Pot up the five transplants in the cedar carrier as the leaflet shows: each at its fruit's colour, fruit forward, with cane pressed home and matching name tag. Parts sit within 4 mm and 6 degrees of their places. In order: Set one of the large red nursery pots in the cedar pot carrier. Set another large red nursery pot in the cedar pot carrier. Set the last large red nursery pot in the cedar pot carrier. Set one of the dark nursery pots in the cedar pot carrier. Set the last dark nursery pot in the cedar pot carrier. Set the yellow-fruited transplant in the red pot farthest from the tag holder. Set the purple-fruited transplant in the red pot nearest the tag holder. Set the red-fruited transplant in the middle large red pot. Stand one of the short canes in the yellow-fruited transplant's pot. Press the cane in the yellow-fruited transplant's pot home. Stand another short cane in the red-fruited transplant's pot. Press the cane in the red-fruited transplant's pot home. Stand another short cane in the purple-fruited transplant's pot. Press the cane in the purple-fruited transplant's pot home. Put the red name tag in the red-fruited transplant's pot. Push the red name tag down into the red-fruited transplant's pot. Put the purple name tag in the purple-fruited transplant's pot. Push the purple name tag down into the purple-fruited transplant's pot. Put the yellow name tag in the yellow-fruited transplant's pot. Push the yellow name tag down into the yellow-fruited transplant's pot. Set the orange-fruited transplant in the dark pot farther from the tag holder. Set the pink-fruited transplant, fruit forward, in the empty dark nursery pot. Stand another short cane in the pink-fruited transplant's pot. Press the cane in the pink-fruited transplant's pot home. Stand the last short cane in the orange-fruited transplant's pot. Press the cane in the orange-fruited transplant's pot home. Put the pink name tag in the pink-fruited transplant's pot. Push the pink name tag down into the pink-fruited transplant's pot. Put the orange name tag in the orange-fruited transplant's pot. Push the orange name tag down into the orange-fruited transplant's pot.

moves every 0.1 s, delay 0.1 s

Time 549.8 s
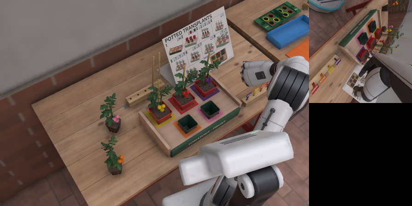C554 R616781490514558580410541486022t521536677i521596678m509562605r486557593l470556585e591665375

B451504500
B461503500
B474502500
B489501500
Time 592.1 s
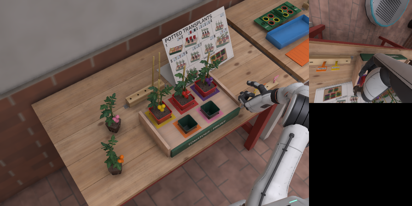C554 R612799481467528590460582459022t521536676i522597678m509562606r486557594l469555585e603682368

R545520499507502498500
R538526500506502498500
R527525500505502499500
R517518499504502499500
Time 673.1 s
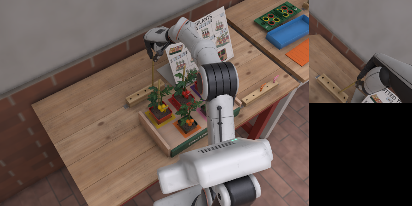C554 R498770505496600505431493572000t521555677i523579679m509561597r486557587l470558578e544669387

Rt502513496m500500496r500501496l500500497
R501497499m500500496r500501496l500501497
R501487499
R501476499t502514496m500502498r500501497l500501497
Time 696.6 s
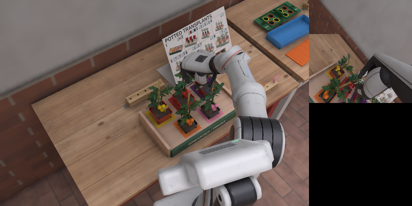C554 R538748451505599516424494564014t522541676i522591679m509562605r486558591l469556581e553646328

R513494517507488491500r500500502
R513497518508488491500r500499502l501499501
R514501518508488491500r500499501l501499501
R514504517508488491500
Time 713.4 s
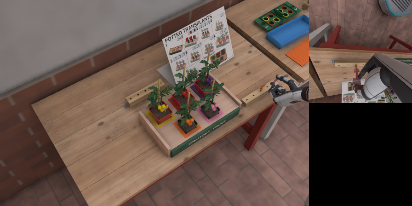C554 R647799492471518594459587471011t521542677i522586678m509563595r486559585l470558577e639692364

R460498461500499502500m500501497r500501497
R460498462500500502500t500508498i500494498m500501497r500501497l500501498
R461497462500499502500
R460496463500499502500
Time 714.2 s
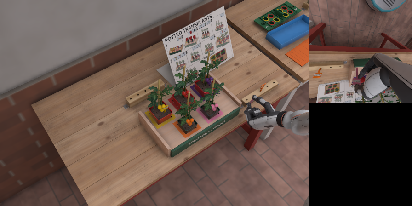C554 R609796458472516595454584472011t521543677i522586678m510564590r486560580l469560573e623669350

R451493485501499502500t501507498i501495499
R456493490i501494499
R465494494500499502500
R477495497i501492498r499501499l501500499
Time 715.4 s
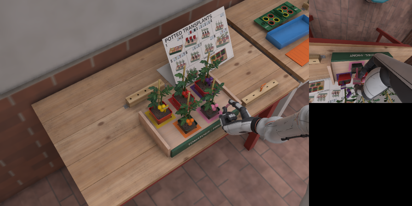C554 R583792450471514595451583473011t521542676i522586678m509562594r486559584l469557576e610663346

hold
hold
Rm500500502r500500501
R500500499
R501500500
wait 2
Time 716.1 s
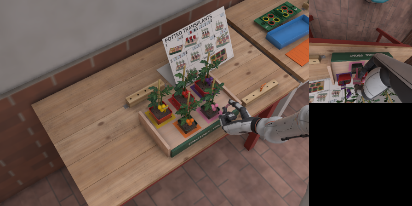C554 R583793450471514595451583473011t521542676i522586678m509562596r486559586l470557577e610664346

hold
R494502508
R488504517500500501500
R485506521500500502500
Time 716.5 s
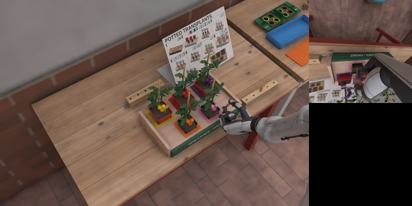C554 R582793452471514595451583473011t521542676i522586678m509562597r486559586l470557577e610664347

R486507519500500502500t500504499
R490508511t500505499i501495499m500500499r500500499
R495509502t500506499i501494498m500500498l500501499
R497507498i501493498m500501497r500501498l500501498
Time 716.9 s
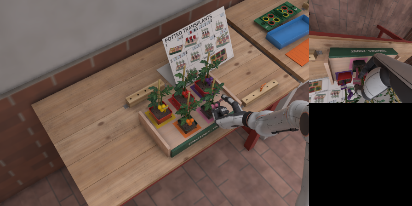C554 R576796460471513595449582473010t521542676i522586678m509562596r486559585l470557577e607670353

R498505498t500504499i500496499
R499503499i500497499m500500501l501500500
Rr500499501l501499501
Rt501506499l501499502
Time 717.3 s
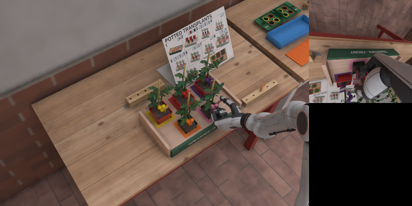C554 R575799460471513595449582473012t521541677i522585678m509563594r486560584l469558576e607671355

Rt501507499l500500501
R501500499t501508498i500496499m500500499r500501499l500501499
R502498498t502509498m500500498r500501498l500501498
R502497498t502510498i501495499m500501496r500501497l500501497
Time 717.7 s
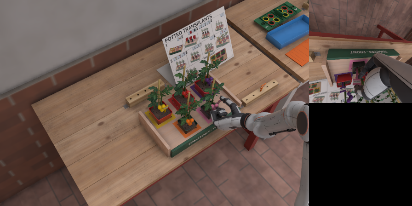C554 R575799460471513595449582473011t521541677i522585677m509563595r486559585l469557577e607671355

Rr499501497
R500499499t500505499i500496499
R500501499t500503499i500497499m500499501r500500501l501500501
R499503499m500499503r500499503l501499502
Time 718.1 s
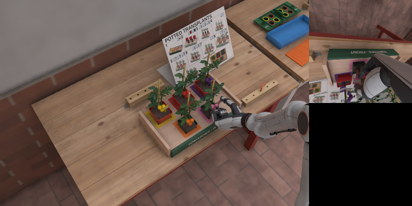C554 R575799460471513595449582473010t522543676i522586678m509564591r485560581l469559574e607671355

R499503499m500499504r500499503l501499503
Rt500506499i500497500
Rt501508499i501496499m500500501
Rm500500499r500500499l501500499
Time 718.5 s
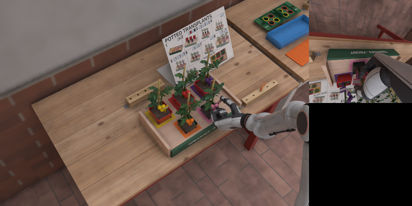C554 R575799460471513595449582473012t521540677i522585678m509562595r486559584l469557577e607671355

Rt501510498i501495498m500501497r500501497l500501498
R502499498m500501496l500501497
R503497498m500501496r500501497
Rr500501497l500501498
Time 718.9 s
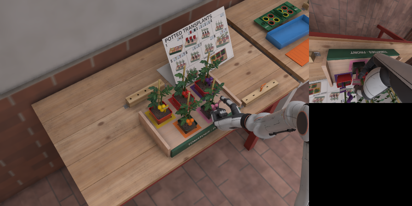C554 R575799460471513595449582473011t521541677i523584677m510563592r486560582l469558575e607671355

Rt500507498i500495499
R500501499t500504499i500497500m500500501r500500501l501500501
R499503499m499499503r500499503l501499503
R499502499i501496499m499499505r500499504l501498503
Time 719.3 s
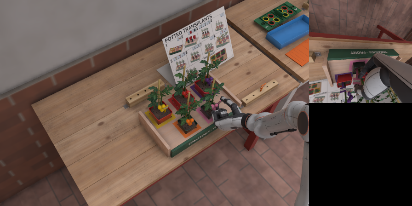C554 R576799459471513595449582473011t521543676i522586678m510564590r486560580l469559573e607671355

Rr500499503l501499503
hold
hold
R497501499501500495500m500500502r500500501
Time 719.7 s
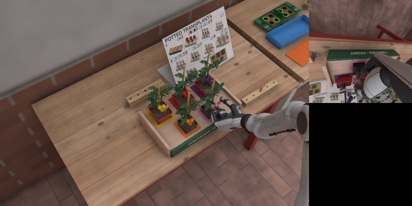C554 R575800459471513595449582473010t521542677i523586678m509563595r486559585l470557577e607672355

R494502498501499490500
R493502498500499488500
R494501499500499489500t500503500
R496500499500500493500t500501500i500499500m500500499
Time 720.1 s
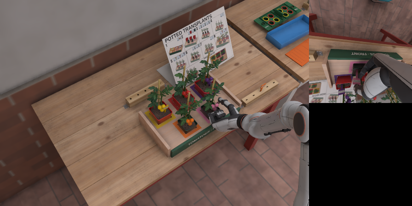C554 R573801459471516594460588473010t521542677i523586678m509562596r486559586l470558577e604670354

R498498499t500499500i500501500
R501496499496501501500i500502500
R501495499492500502500t500498500i500502500
R502495500490500501500t500498500i499503500
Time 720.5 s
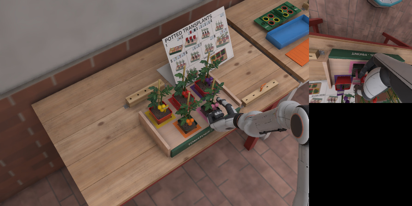C554 R572801459472519594465589471013t521541677i523587678m509562596r486559586l470558577e602669353

R502495501490500501500t500497500
R502495501490500502500t500499500i499503500m500500501r500500501l500500501
R502496500491500502500t500501500i499503500m500500503r500500503l500498503
R499499499492501501500l501498503
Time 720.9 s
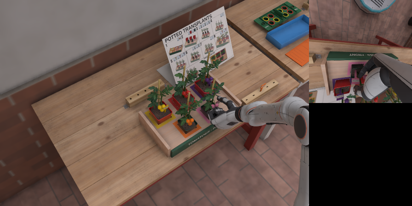C554 R573800459471533590463583458016t521538677i522590678m509562596r486559586l469558578e603668351

R497502497493501501500t500501500m500500503r500500503l500500502
R495504496494501502500m500500503r500500503l501500502
R495504495494501502500m500500503l500500502
R496504496494501502500m500500503r500499502l500500502
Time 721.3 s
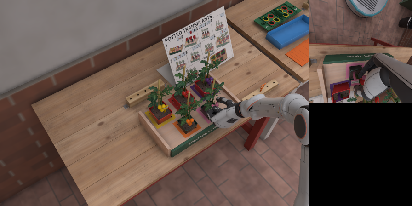C554 R572801458472542586461577450017t521539677i521593678m509562600r486559590l469556581e603668352

R498502497495501501500t501499500i500502500m500500503l500500502
R502497495t501495500i500505500m499500503r500499502
R505491491t500495500
R508490486m500500502l501500501
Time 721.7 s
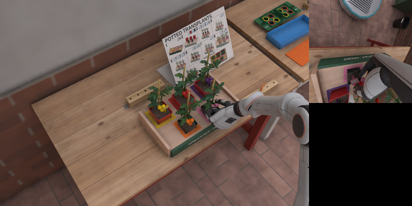C554 R570803457472547584459573445018t521539677i522594678m509562603r486558592l469556583e603668352

R509492483
R507495486r499499501
R505497491
R503499496
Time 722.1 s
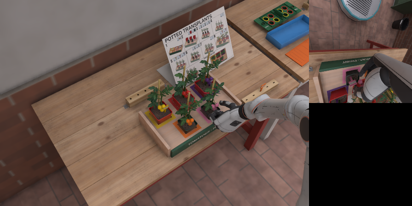C554 R574799450472547584459573445024t521535677i522598678m509562606r486557593l470556585e604664347

hold
hold
R508496494t500501500i500499500
R519494491501500500500
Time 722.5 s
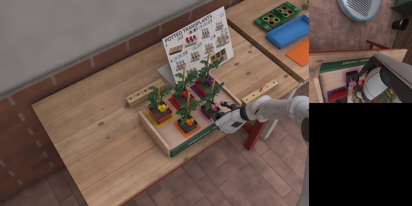C554 R575799449472547584459573445024t521535677i522598678m509562606r486557594l470556585e605664346

R530496503504500500500
R537501518505500500500
R541503525505499500500
R542502526506499500500
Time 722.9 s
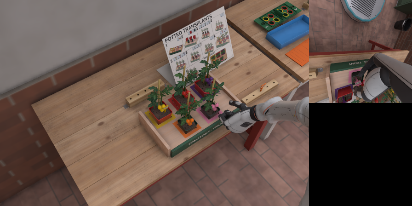C554 R586798451472543586459575448023t521535677i522597678m509562606r486557594l470556585e610664347

R543502526506500499500
R543502525506501499500
R542503525506500499500
R541505524506500499500
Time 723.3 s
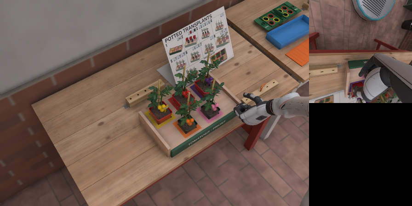C554 R602799462471537588460579453023t521535677i522597678m509562606r486557594l470556585e619671353

R542508525506500499500
R541510524506500500500
R540513524507501500500
R539515523507501499500
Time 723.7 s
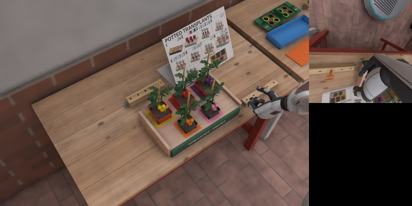C554 R623803476470529591461583461023t521535677i522597678m509562606r486557594l470556585e629681360

R536516521506500499500
R532516519505500499500
R526514515504501499500
R518509510503501500500
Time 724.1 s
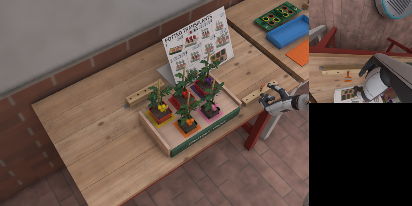C554 R639810486470521593461586468023t521535677i522597678m509562606r486557594l470556585e638695366

R509504505502501500500
hold
hold
hold
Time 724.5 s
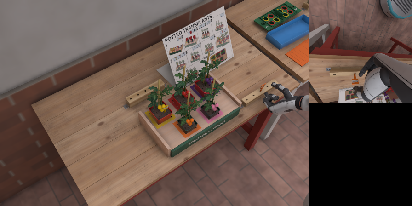C554 R644813489470518594461587470023t521535677i522597678m509562606r486557594l470556585e640700368

hold
hold
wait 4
R498498499
hold
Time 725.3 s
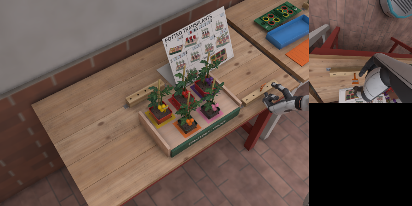C554 R644812489470519594461587470023t521535677i522597678m509562606r486557594l470556585e640700367

hold
R500499498
R499500499
R493505503
R486510508499501500500
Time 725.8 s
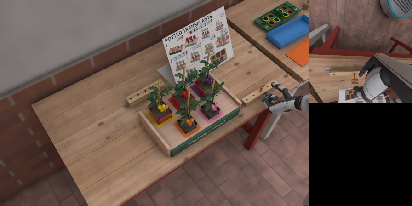C554 R644812489470519594461587470023t521535677i522597678m509562606r486557594l470556585e640700368

R484509511
R487503512499501500500
R490500511
R491499510
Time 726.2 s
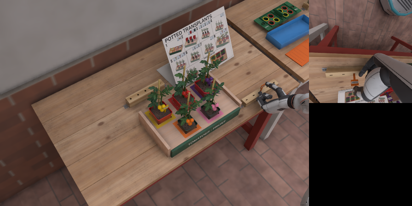C554 R638817494471520594461587469023t521535677i522597678m509562606r486557594l470556585e637704371

R495499505
hold
Ri499502500
hold
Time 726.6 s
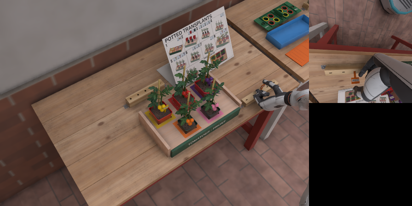C554 R636816497471520594461587469022t521535677i521596678m509562606r486557594l470556585e636706372

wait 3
R501500500t500502500i500499500
R503501501t500504500i500497500
R505501502t500504499i500497499m500500499r500500499
R505501502t500507499i500494499m500500496r500501496l500500497
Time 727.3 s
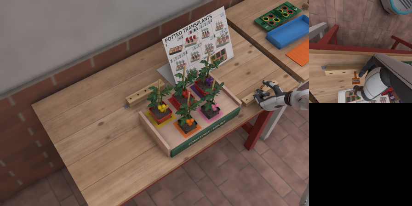C554 R637817498471521594461587469018t522538677i522593678m509562606r486557594l470556585e636706372

R504500501t501507499i501493499m500499495r500500496l501500496
R503500501m500500495r500500496l501501496
Rm500500495r500500496l501501496
Rt500505499m500500496r500501496
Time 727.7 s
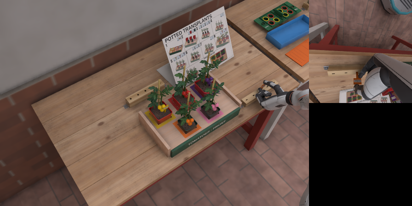C554 R638817499471520594461587469012t522542676i522588677m509562600r486557589l470556580e637708372

Rm500500496r500501496l500501497
Rt500506498i500497499m500500496r500501496l500501497
R500498499t501507498i500496499m500500496r500501496l500501497
R501496499m500500496r500501497l500501497
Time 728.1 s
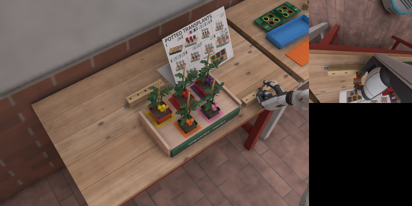C554 R638817499471520594461587469011t521542676i522588677m510562595r486558584l469558576e637709372

R501493500i501495499m500501497r500501497l500501497
R501491500m500501497r500502498
R501491500
Rm499501499r499502499
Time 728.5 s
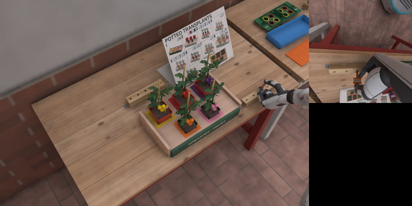C554 R639815499471520594461587469010t522544676i522588677m510563590r486560580l469559573e637707372

hold
hold
hold
hold
R500488500
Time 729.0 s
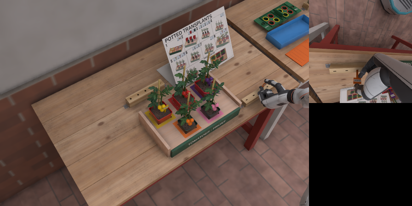C554 R639815499471520594461587469011t522544676i522588677m509564589r485561580l469559572e637707372

R499477498t499505499
R493473490
R485478479500500501500t499503500i500495499
R478481468t500504500
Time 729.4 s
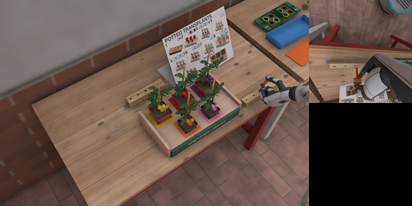C554 R637806496472520594461587469011t521543676i522588677m509564589r485561580l469559572e636700369

R473484461500499501500t501505499
R470485458500499502500t501507499i501494499
R469486458i501493498
R469487458500499502500
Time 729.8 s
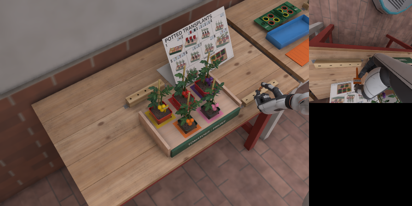C554 R626799479472519594459586470011t521544676i522588678m509564589r485561580l469559572e631683361

R467488458i501492498
R465490459501499502500t501507498
R464492461
R463495461500499502500
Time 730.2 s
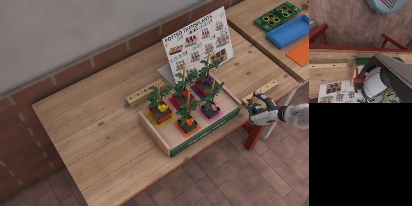C554 R612795461471518594457585470010t521544677i522588678m509564589r485561580l469559572e624670352

R462496463
R459498464500499502500
R458499467
R456499471501499502500
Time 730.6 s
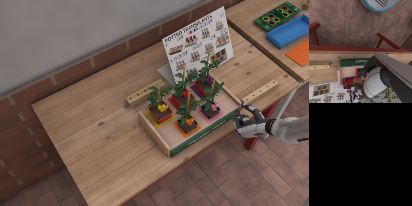C554 R595793445471518594455584470010t521544676i522588678m509564589r485561580l469559572e616662344

R454498475501499502500t500506499i501493498
R452498478500499502500
R450498482500499502500i501492498
R450498487500499502500i501493498
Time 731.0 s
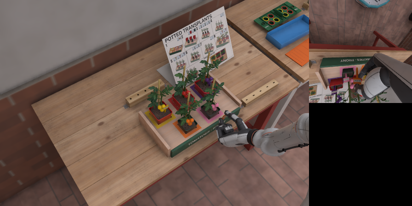C554 R574793435471517594453583471011t521544677i522587678m509564589r485561580l469559572e607659339

R453498491500499502500
R463498494
R475498496
R488498498500499501500
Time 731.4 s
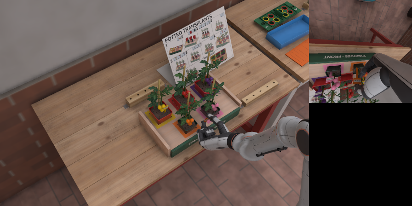C554 R557792431471516594452583471011t521543677i522587677m509564589r485561580l469559572e597658337

hold
Ri501494499
Rt500504499i500497499m500500502r500500501l501500501
Rt501503499m500499504r500499503l501499503
